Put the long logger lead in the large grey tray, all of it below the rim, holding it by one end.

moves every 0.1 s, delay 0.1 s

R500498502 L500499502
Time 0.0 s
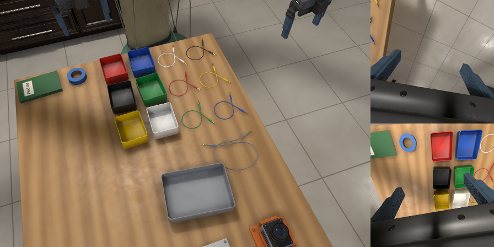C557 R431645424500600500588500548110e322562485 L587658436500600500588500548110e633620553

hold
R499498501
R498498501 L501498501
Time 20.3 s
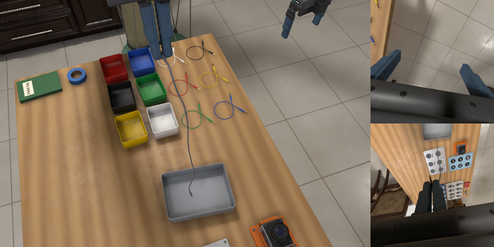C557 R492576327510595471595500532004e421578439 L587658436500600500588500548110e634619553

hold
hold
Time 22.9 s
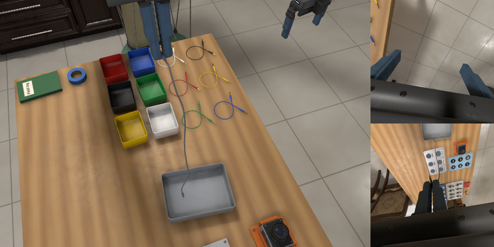C557 R491576327510595471595500532004e421578439 L587658436500600500588500548110e634619553

R483503504504500501500
R483508504504498502500
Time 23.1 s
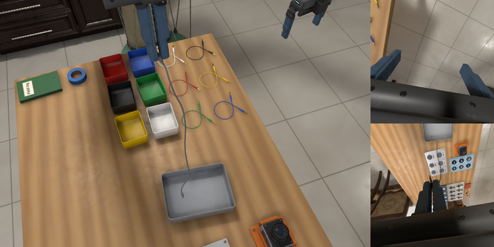C557 R489577327508596473595501532004e421578439 L587659436500600500588500548110e633619553

R491515503504495503500
R502520502503493503500
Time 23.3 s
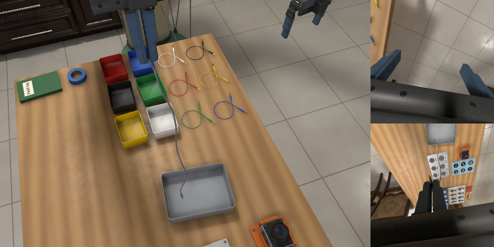C557 R486579327508597476594501534004e418578438 L587658436500600500588500548110e634619553

R511523502502492502500
R519523502501492502500 L501499501
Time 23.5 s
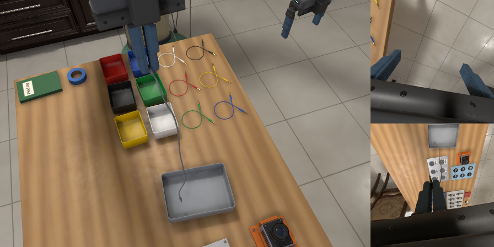C557 R487585327507597478592502540004e419581438 L587658436500600500588500548110e634619553

R524521501500491502500
R528519500498490501500
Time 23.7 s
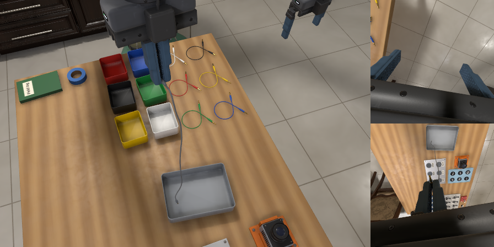C557 R490589327507598479590503544004e421583437 L587659436500600500588500548110e633619553

R529517499496490500500
R528515498494490500500
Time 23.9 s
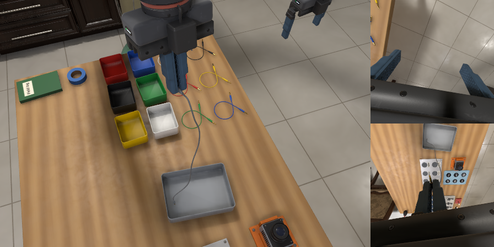C557 R496593326507597479586504551004e425585436 L587658436500600500588500548110e633619553

R526512497494490500500
R521507495494491499500
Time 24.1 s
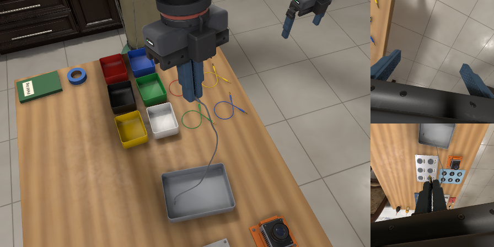C557 R504598325509596475581508558004e427588436 L587658436500600500588500548110e634619553

R518504494493492499500
R514503494492492500500
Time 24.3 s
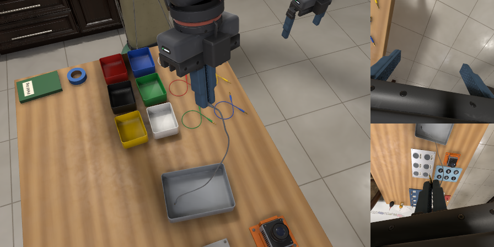C557 R508599323512595471577510563004e430589436 L587658436500600500588500548110e634619553

R512502493493491500500e525503504 L499498501
R509503492493491500500
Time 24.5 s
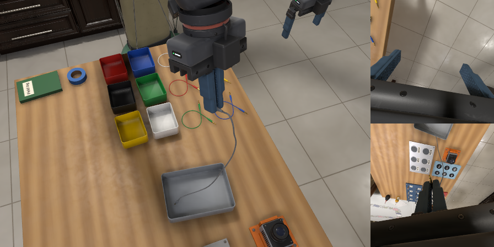C557 R512601321513593467573514567004e430590436 L587658436500600500588500548110e634619553

R508504493493491501500
R506510494494491502500
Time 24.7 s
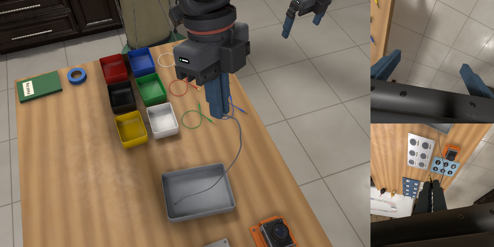C557 R514601319515592463568518571004e431590436 L587658436500600500588500548110e634619553

R506512494495490503500
R504511496497492502500
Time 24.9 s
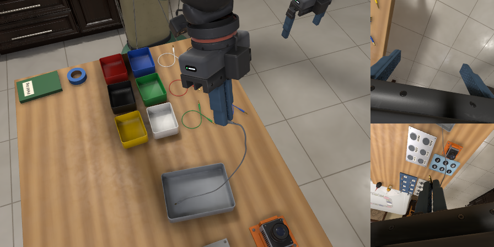C557 R515604317516590460562522575004e431592435 L587658436500600500588500548110e634619553

R502508499498495501500
R500503502499498501500
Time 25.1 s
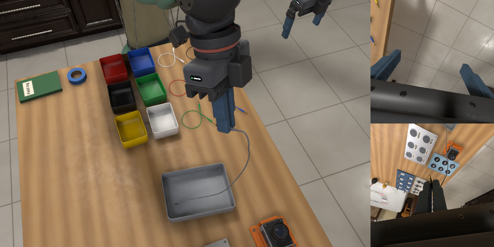C557 R516607316517590460557524578004e432593435 L587658436500600500588500548110e633619553

hold
hold
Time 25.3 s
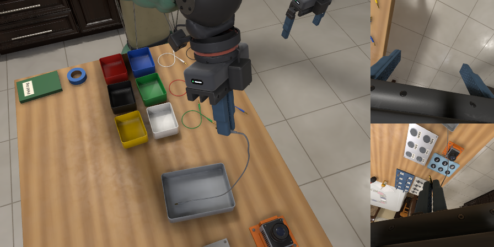C557 R517608315517590459556525579004e431594435 L587658436500600500588500548110e634619553

hold
hold
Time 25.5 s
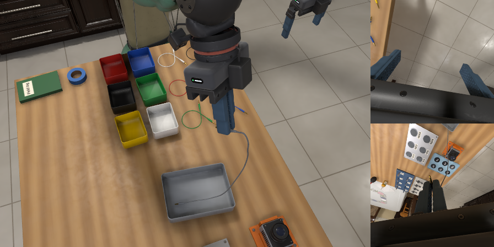C557 R516607316517590459556525579004e431594435 L587658436500600500588500548110e634619553

hold
R499499502
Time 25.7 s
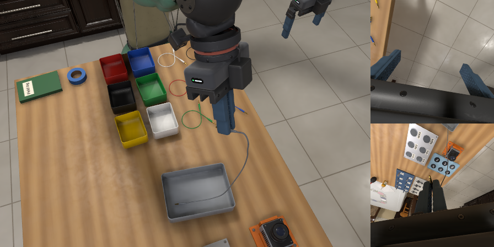C557 R517608316517590459556525579004e431594435 L587658436500600500588500548110e634619553

hold
R499498502
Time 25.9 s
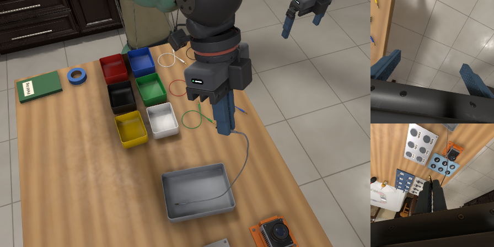C557 R516608315517590459556525579004e431594435 L587658436500600500588500548110e633619553

hold
hold
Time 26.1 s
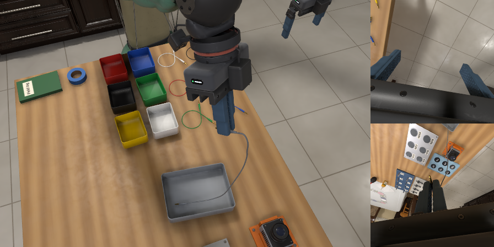C557 R516608315517590459556525579004e431594435 L587658436500600500588500548110e634619553

hold
R496499503501499500500
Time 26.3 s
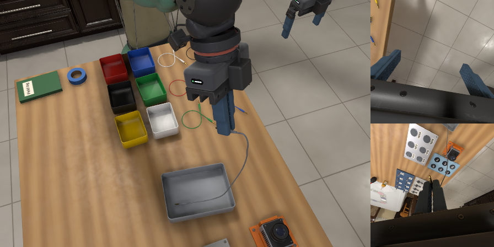C557 R516608315517590459556525579004e432594435 L587658436500600500588500548110e634619553

R491501504502499501500
R483504505504498503500
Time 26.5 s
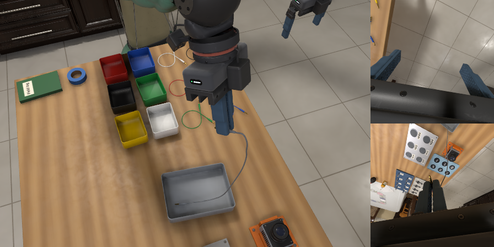C557 R515608315517590461556524579004e431594435 L587658436500600500588500548110e634619553

R477507506506497505500
R474509506506496505500
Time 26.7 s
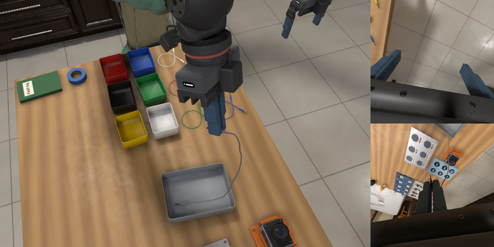C557 R512609316515592464554523581004e430594434 L587658436500600500588500548110e634619553

R474510505506494505500
R475510504506492505500
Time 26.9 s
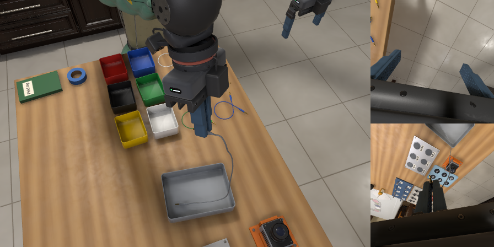C557 R506612317512594469550522584004e427595434 L587658436500600500588500548110e634619553

R477511504505492505500
R478512503504491506500
